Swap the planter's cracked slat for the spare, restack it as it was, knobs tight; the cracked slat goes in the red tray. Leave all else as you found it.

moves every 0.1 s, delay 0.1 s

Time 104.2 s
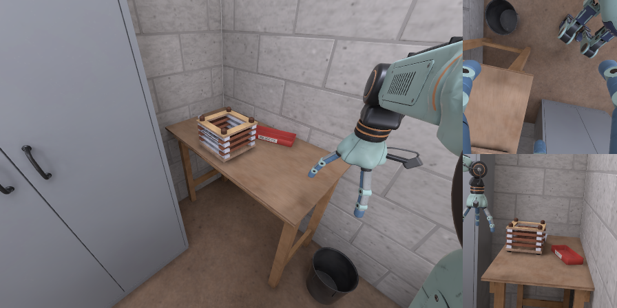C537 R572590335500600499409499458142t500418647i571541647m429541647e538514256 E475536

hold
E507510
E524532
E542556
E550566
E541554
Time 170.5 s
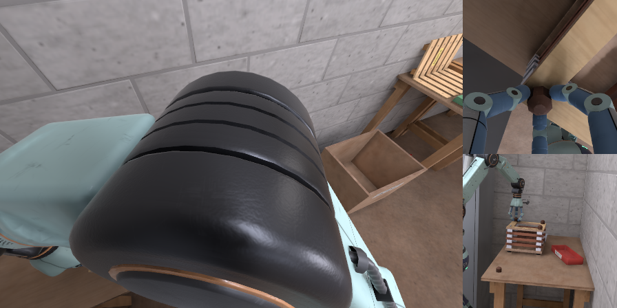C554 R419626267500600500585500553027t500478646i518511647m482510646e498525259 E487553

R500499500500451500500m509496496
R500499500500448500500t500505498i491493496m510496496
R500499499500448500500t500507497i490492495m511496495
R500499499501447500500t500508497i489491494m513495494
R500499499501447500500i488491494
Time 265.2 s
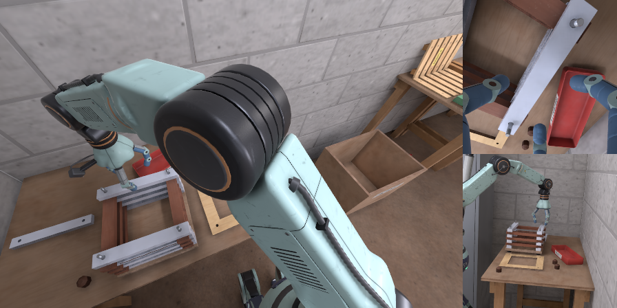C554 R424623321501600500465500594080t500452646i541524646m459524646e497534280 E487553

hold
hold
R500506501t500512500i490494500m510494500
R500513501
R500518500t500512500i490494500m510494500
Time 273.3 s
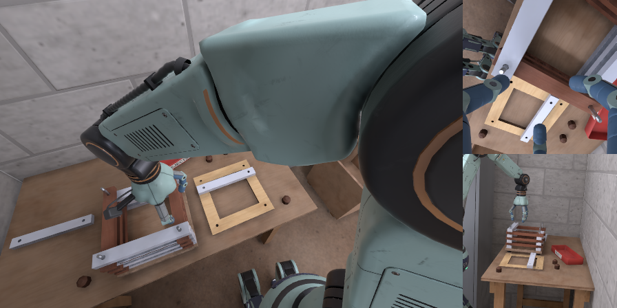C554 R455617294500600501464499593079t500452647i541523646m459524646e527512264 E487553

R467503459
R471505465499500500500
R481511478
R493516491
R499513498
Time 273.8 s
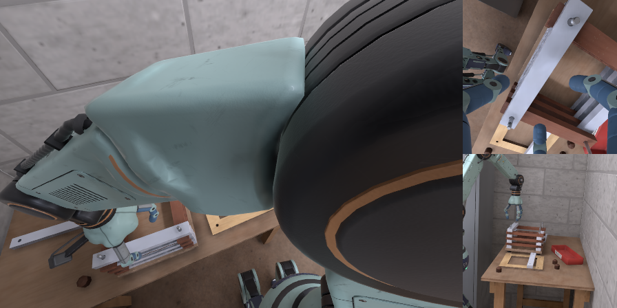C554 R441620277501600501465500594079t500452647i541523646m459524646e517515261 E487553

R500507500
hold
hold
hold
R500506501t500512500i490494501m510494501
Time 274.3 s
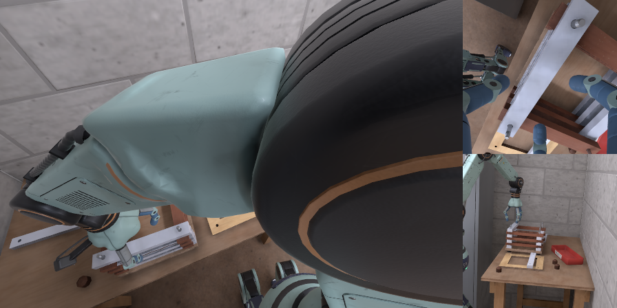C554 R441623277500600500465500594079t500452647i541523646m459524646e515516262 E487553

R500513501
R499517501t500512500i490494500m510494500
R499519500t500513500i489494500m511494500
R500517500t500504499i497499499m503498499
R501514500t500505498i493496498m507496498
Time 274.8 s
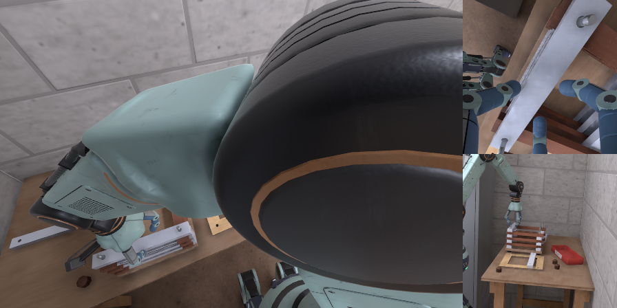C554 R441631277500600500465500594049t500469647i528516647m471516647e512518263 E487553

R500507500t500508497i489494496m511493496
Rt500511497i486492495m514492495
Ri490493497
R500500500t500511497i495493498m506493498
Ri498493499m502493499
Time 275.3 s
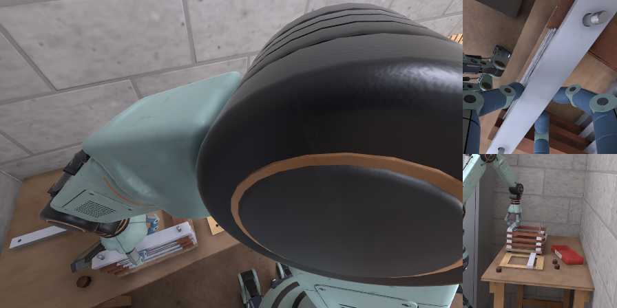C554 R441634277500600500465500594035t500470646i518514644m482514644e510519263 E487553

Rt500510497i499493499m501493499
Ri499492498m501492498
hold
Ri499492498m500492498
R500498500499500500500
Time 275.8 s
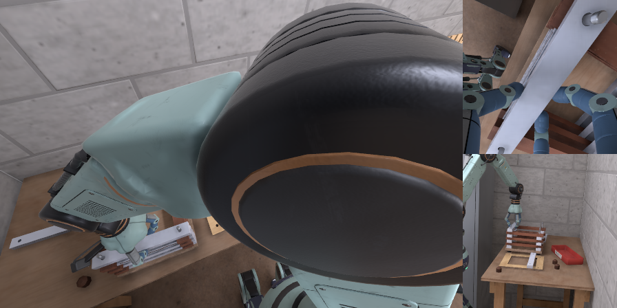C554 R441634277500600500465500594035t500470646i519513644m481513644e510518263 E487553

R500493500497500499500i500492499m499492499
R500485500
R500478500i495495498m505495498
R501474500
R501473500
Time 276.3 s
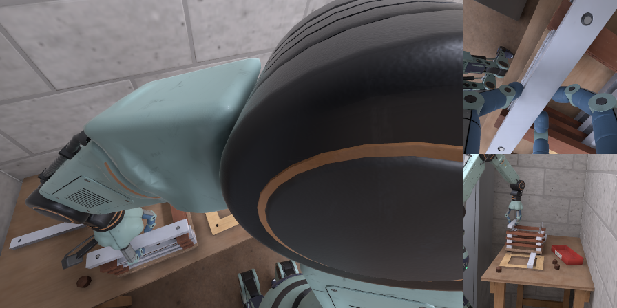C554 R441626277501600497465503594035t500470646i518513644m482513644e512517263 E487553

R500477500
R499484500
R499490500
R500495500
R500498500
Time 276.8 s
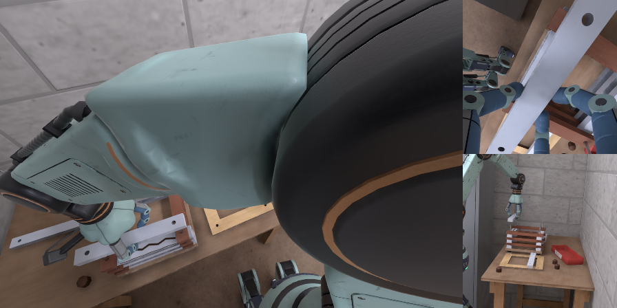C554 R441617277501600497465503594034t500470646i517514644m482514644e517515262 E487553

hold
hold
R509500506
R520500513
R531500521
R539500526
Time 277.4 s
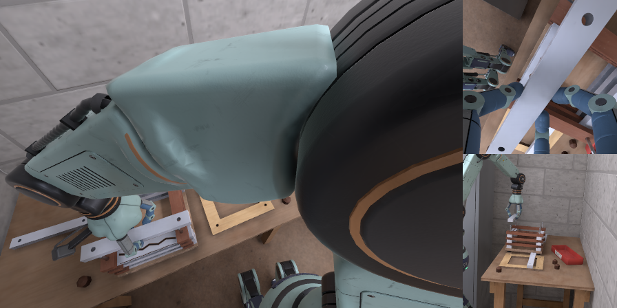C554 R447617281501600497465503594034t500470646i517514644m483514644e523513262 E487553

R544500530
R545499530
R546499531501499499500
R546500531
R546500531
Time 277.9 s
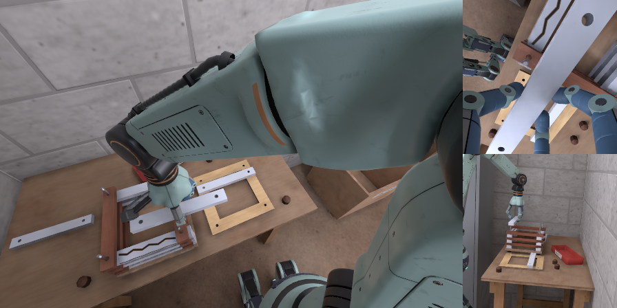C554 R471617297500600497464503593034t500470646i517514644m483514644e537509261 E487553

R546500531
R546503531500499499500
R544508530
R539521527
R530535522
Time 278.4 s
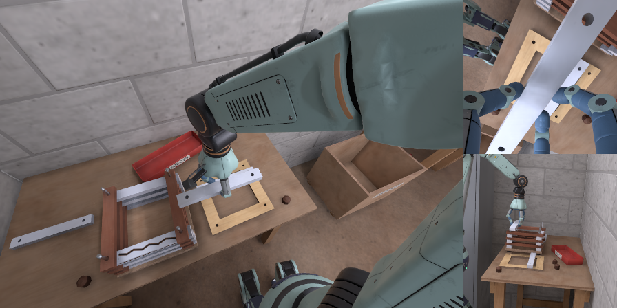C554 R493618312500600497463503593034t500470646i517514644m483514644e542509259 E487553

R518547514
R507553506501499500500
R502555502
R500554500
R499548500
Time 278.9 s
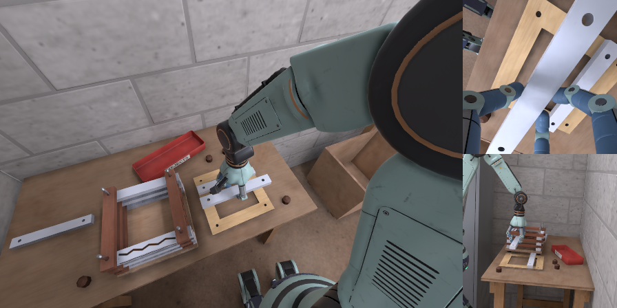C554 R502643319500600497463503593034t500470646i517514644m483514644e534514274 E487553

R499540500
R500529500
R500520500500500500500
R500512500
R500508500
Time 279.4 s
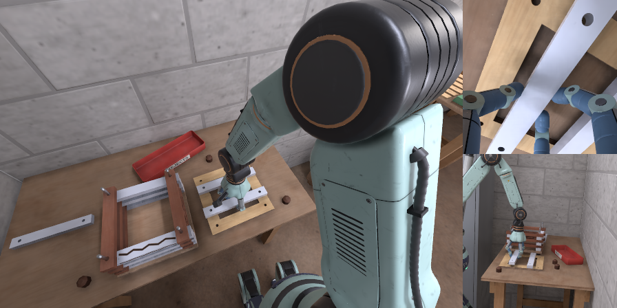C554 R502663319501600497463503593034t500470646i517514644m483514644e526523287 E487553

hold
R500501500
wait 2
Rt500505499i498497499m502497499
R500500500t500499500i499500500m501500500
Rt500498500i502501500m498501500
R500498500t500496500i504502500m496502500
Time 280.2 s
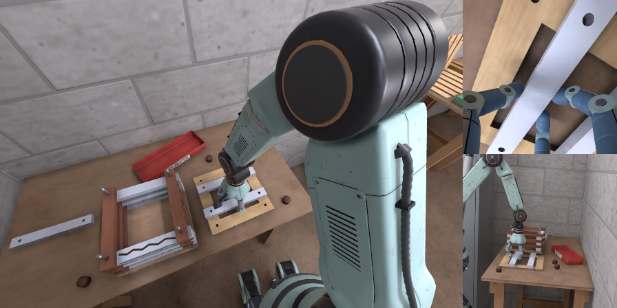C554 R502665319501600497463503593034t500469646i517515644m483515644e525524289 E487553

R500488500501500500500t500490500i514506501m486506501
R500477499502499500500t500480500i522510502m478510502
R497466498502494501500t500486500i520508502m480508502
R493457497501488501500
R489451496501479500500
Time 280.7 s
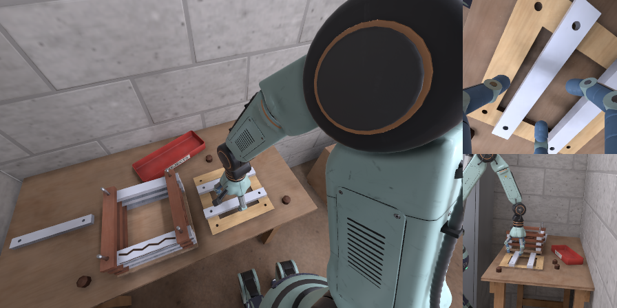C554 R500651318499600500454500589077t500452646i539524646m461524646e531516278 E487553

R485449495500472499500i503500500
R481449495500469499500
R478451494500468500500m499500500
R471457492499465500500
R463465489499463499500
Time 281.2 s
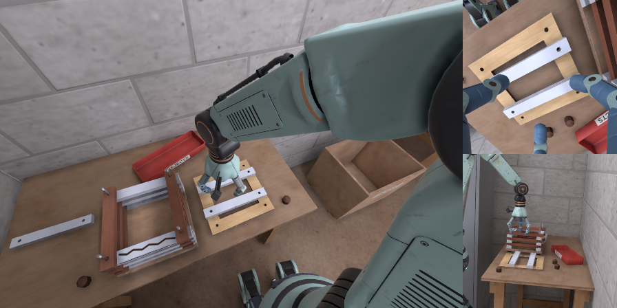C554 R491626316500600501416499555080t500452646i541524646m459524646e538510265 E487553

R454476487500464499500
R449488486500466500500
R447496485499467501500
R449502486499469501500
R457511488500473500500
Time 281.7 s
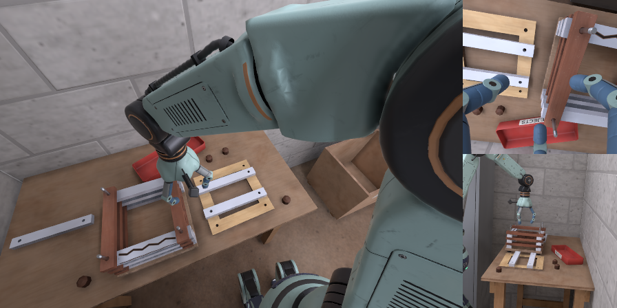C554 R465617308500600500400500491080t500452646i541524646m459524646e531512265 E487553

R469519491500478500500
R485522496500488501500
R496520499500496501500
R501513500
R500507500
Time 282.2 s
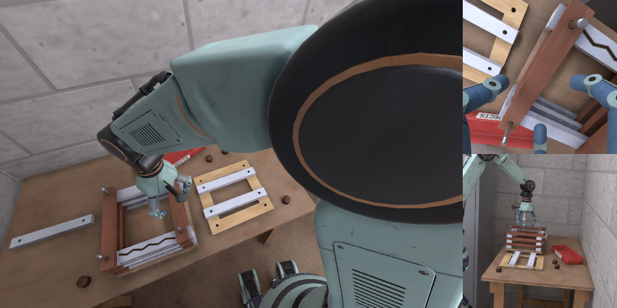C554 R454627305501600500406501465080t500452646i541524646m459524646e519517270 E487553

R500503500
hold
hold
R500506500t500512500i490494500m510494500
R500512501
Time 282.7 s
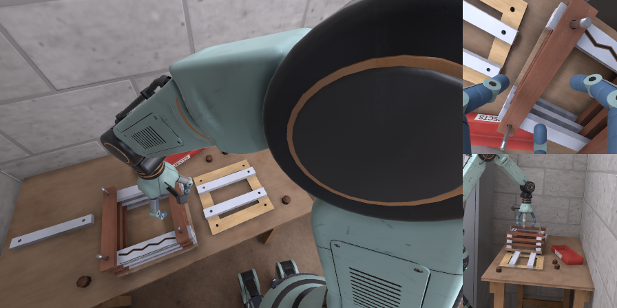C554 R454628305500600500406500465080t500452646i541524646m459524646e519517270 E487553

R500517501t500512500i490494500m510494500
R500519501t500512500i489494500m510494500
R500518500t500512500i490494500m510494500
R500514500t500502499i497499499m503498499
R500507500t500504499i494496498m507496498
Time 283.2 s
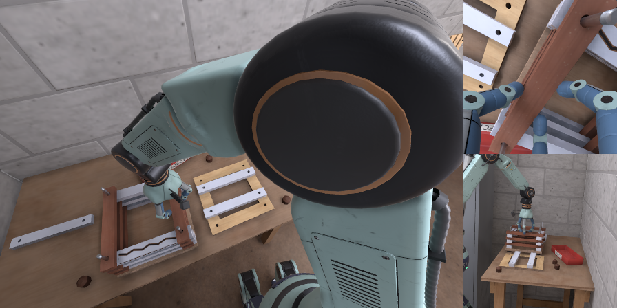C554 R454637305500600500406500465044t500470647i526515647m474516647e515520273 E487553

Rt500508497i491494496m509493496
Rt500511497i490493496m510493496
Rt500511497i491492497m508493497
Rt500512497i495492498m505493498
Rt500511496m504492498
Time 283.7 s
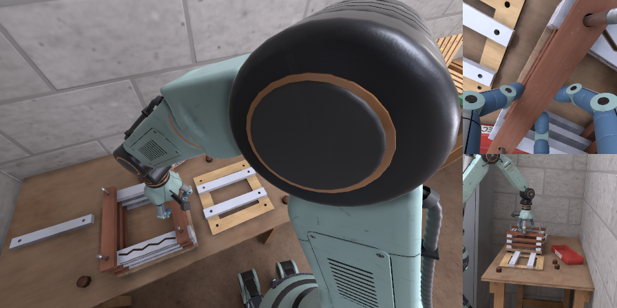C554 R454638305500600500406500465036t500471646i520514645m480514645e514520273 E487553

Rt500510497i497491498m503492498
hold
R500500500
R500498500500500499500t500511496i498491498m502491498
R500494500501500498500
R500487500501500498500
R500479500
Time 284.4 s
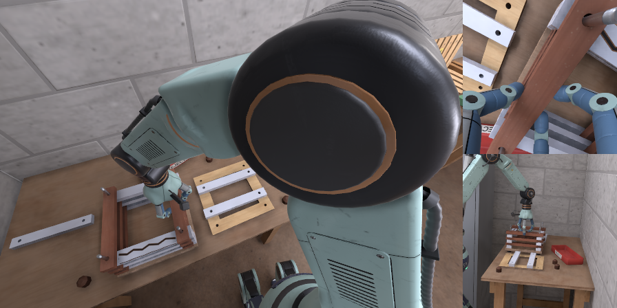C554 R454637305502600501406502465036t500471647i520514645m480514645e514520273 E487553

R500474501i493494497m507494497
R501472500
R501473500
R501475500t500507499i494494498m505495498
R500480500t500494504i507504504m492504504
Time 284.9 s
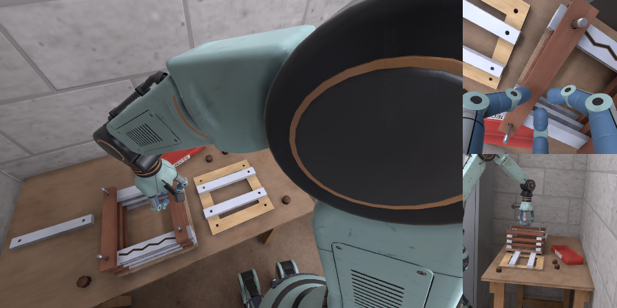C554 R454624305503600501406503465019t500481643i514509643m486509643e519516269 E487553

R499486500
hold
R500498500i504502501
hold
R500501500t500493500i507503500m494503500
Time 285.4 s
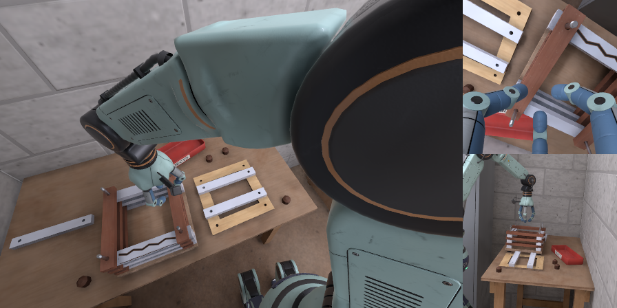C554 R454617305503600501406503465034t500475647i521512647m479513646e522515268 E487553

R500503500t500482500i516509500m484509500
R500505500t500478499i520511500m481511500
R500507500500500501500
R500509500t500492500
R500510500i503502500
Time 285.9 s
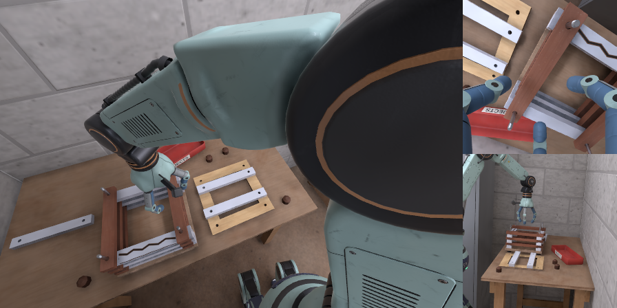C554 R454620305502600501406502465078t500453646i541523647m460523646e521516268 E487553

R500511500499500501500
R500512500
R500511500500500501500
R500509499
R500506500
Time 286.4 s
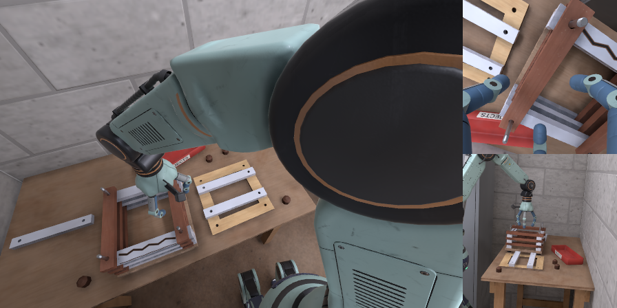C554 R454626305501600500406501465080t500452647i541524647m459524646e519517270 E487553

R500504500
R500503500
R500502500500500501500
R500501500
hold
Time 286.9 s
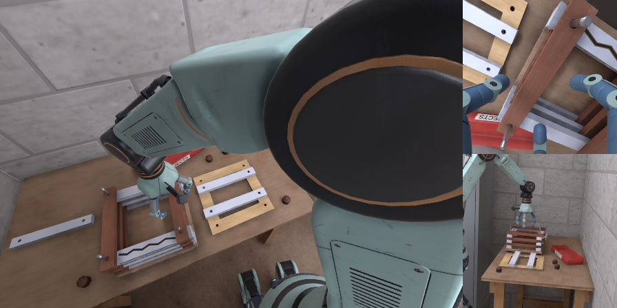C554 R454628305500600500406500465080t500452647i541524647m459524646e519517270 E487553

hold
R500507500t500507500i494497500m506496500
R500513500t500512500i490494500m510494500
R500518501499500499500t500512500i490494500m510494500
R500520501t500513500i489494500m510494500
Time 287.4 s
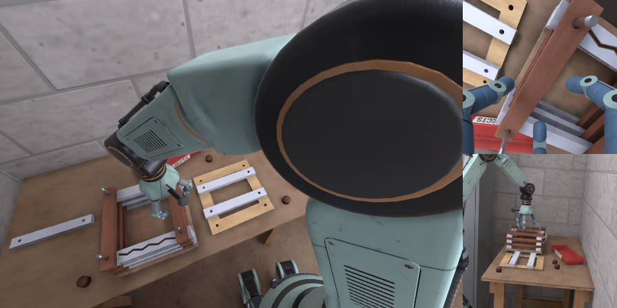C554 R454631305500600500406500465065t500460647i535520647m465520647e518518271 E487553

R500518500t500513500i489494500m510494500
R500513500t500506500i490495500m510495500
R500507500t500503500i495497500m504498500
Rt500500499i501500500m504497500
Rt500508497i497496498m503497498
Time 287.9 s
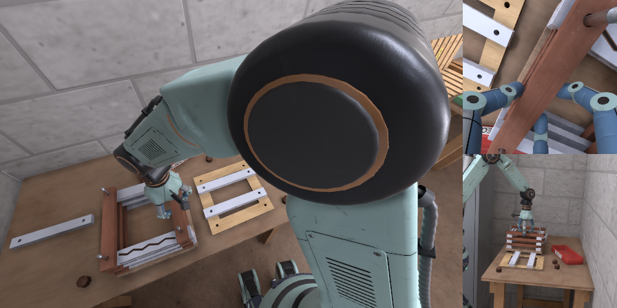C554 R454639305501600499406500465042t500470648i524515647m476515647e514520274 E487553

Rt500512496i492493496m507494496
Rt500514496i488491495m510492495
Rt500513496
Ri492491496m507491497
Ri496491497m504491497
R500499500i497490497
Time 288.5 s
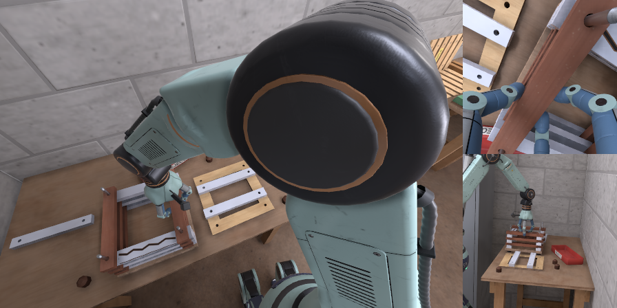C554 R454639305501600499406500465035t500472647i518515645m481515645e514520274 E487553

R500496500501500499500i493492497m507493497
R500492500501500498500
R500486500
R500480500
R500478500
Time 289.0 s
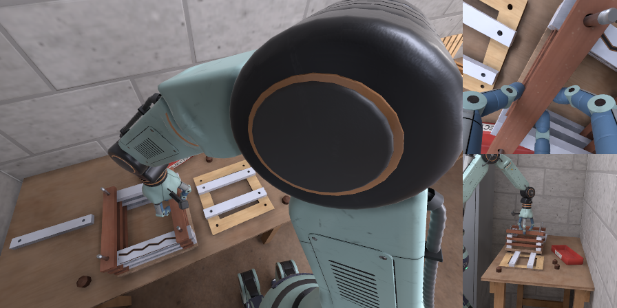C554 R454634305502600500406502465033t500471647i517514645m483514644e516519272 E487553

R500478500
R500478500
R500479500500500499500
R500480500
R500481500
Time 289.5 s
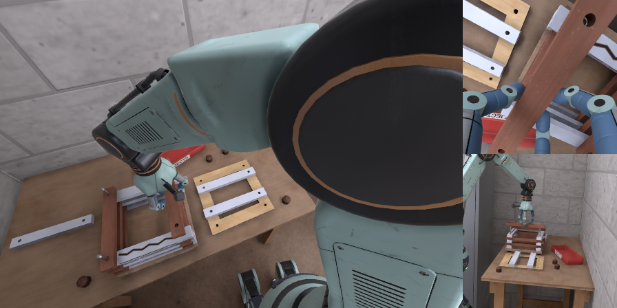C554 R454623305503600500406503465033t500471647i516514645m483514644e519516269 E487553

R500487500
R500493500i496492497m503492498
hold
hold
Ri495492497m504493497
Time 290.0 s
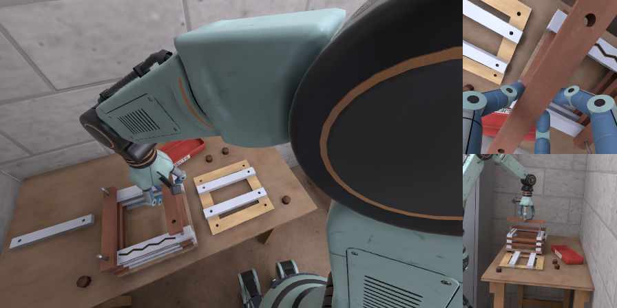C554 R454617305503600500406503465033t500471647i516514645m483514645e521515268 E487553

hold
R501499501
R509499505
R519499510
R530503516
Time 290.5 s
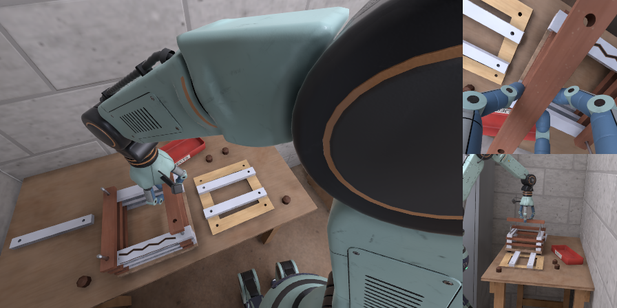C554 R456617306503600500406503465033t500471647i516514645m483514644e523515268 E487553

R538510521500499500500
R538521521
R534533519501499500500
R528541516
R523546513501499499500
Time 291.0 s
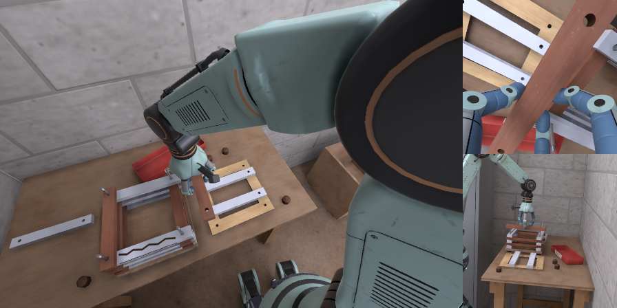C554 R475628317502600501407502464033t500471647i516514645m483514644e528515272 E487553

R520548512
R518547511500499500500
R514542507
R508537504
R503528502
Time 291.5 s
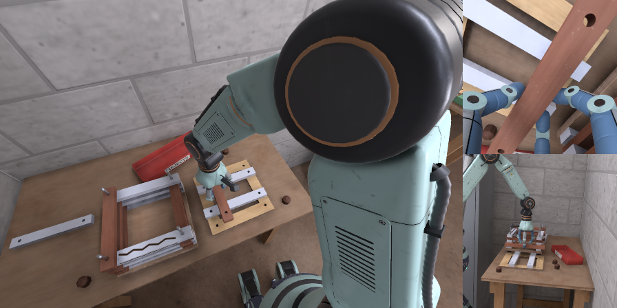C554 R484651322502600500407502463033t500471647i516514645m483514644e522521282 E487553

R500517501
R500511500
R500508500
R500504500
hold
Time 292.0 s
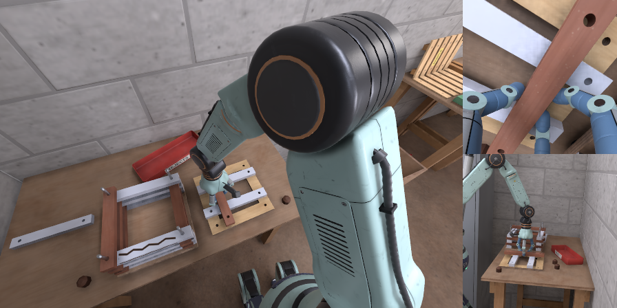C554 R485661323502600501407503463033t500471647i516514645m483514644e518526287 E487553

hold
Rt500506498i498496498m502496499
R500500500t500499500i500499500m501500500
R500499500t500498500i502501500m498501500
R500497500t500496500i504502500m496502500
R500488500t500491500i513506501m488505501
R500477500500500501500t500479499i524510501m477509502
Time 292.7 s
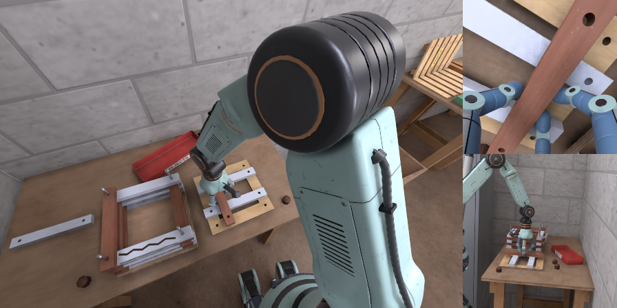C554 R485661323503600501407503463037t500469647i518516645m482516644e518526287 E487553

R501465500499500502500t500485499i521508501
R501456499m486505501
R500449499499500501500t500499500i506501500
R498447499
R492447496
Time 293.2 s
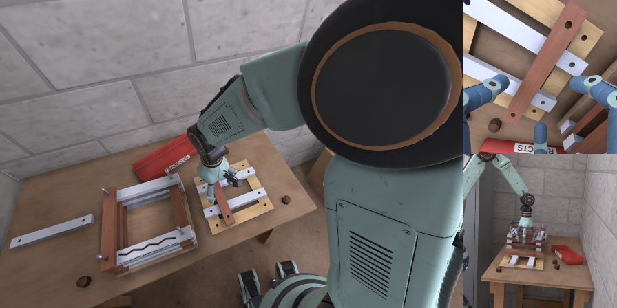C554 R485640323500600500407500463079t500451646i541524646m460524647e528517276 E487553

R484452492500501500500m499500500
R470463487
R458477482
R452490479
R449497478499501500500
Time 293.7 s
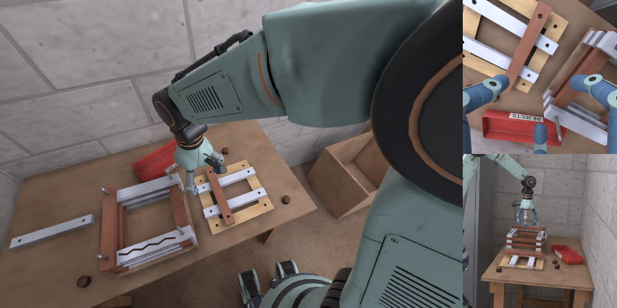C554 R473618317500600500407500463080t500451647i541524646m459524647e531512268 E487553

R449500477
R449501477
R450501477
R450500477
R449500477
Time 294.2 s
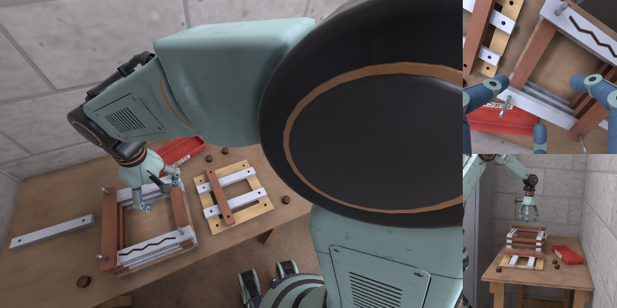C554 R442617303501600500407501464080t500452647i541524646m459524647e513519269 E487553

R448500477500501501500
R449501478
R452503479
R460511482499500501500
R471519487
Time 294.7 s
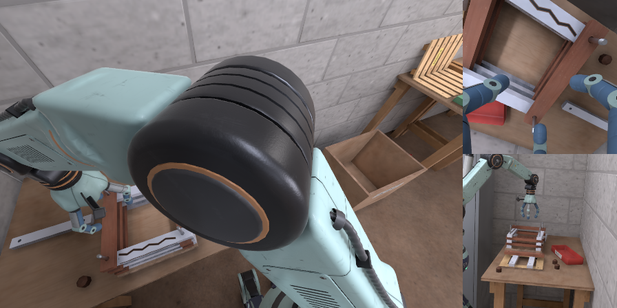C554 R417618292501600500406501465080t500452647i541524646m459524647e497528268 E487553

R484522493
R495519498
R500513500
R501507501
R501503500
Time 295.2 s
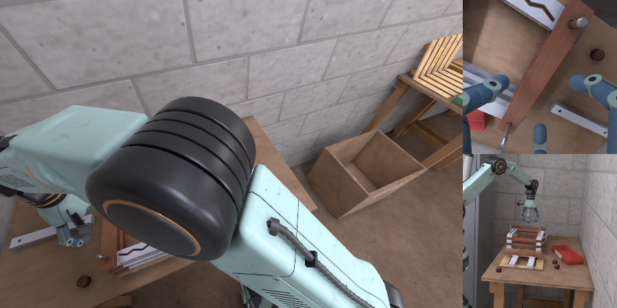C554 R409627288500600499406500465080t500452647i541524646m459524647e489535268 E487553

hold
R500500500
hold
R500501501t500506500i495497500m505497500
R500506501t500512500i490494500m510494500
R500513501t500512500i490494500m510494500
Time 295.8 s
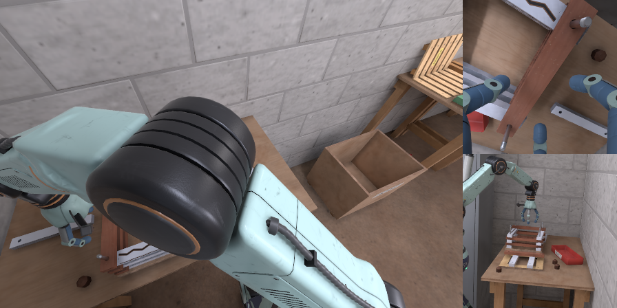C554 R409628288500600499406500465076t500454647i540523646m461523647e489535268 E487553

R499518501t500512500i490494500m510494500
R499519501t500513500i490494500m510494500
R499517501t500511500i490494500m510494500
R500514500t500504499i496498499m504497499
R500508500t500506497i494496497m507495497
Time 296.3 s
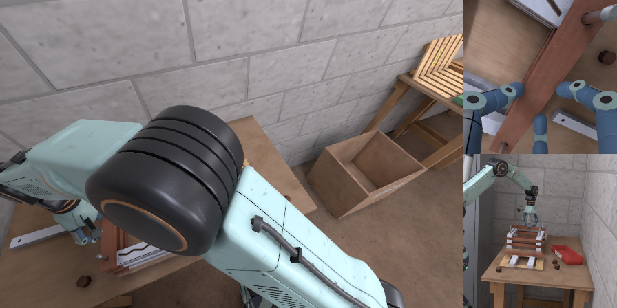C554 R409637289500600499406500465043t500471648i525515647m475515647e486538269 E487553

Rt500510495i491493495m509493495
Rt500510496
Rt500511497i493492498m507492497
R500500500t500511497i496492499m505492498
Rm504492498
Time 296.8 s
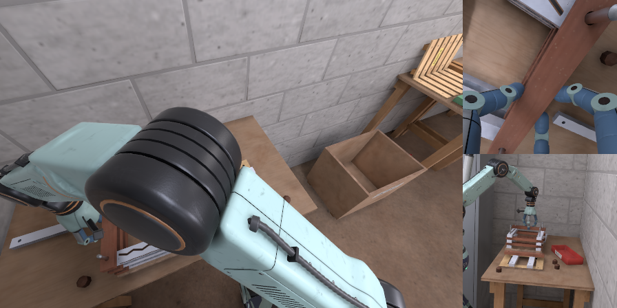C554 R409639289500600499406500465036t500471646i520514645m480514645e486538269 E487553

hold
Ri497491498m503491498
R500500500
R500497500501500499500
R500493500501500498500i498491498m502491498
R500486500501500498500
R500480500
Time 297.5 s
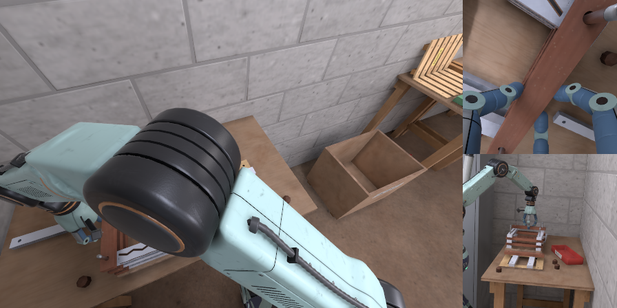C554 R409637289502600500406502465036t500470647i520513645m480513645e486538269 E487553

R500478500
R501478500i493495496m507494496
R500478500
R500478501
R500479500i496494498m505493497
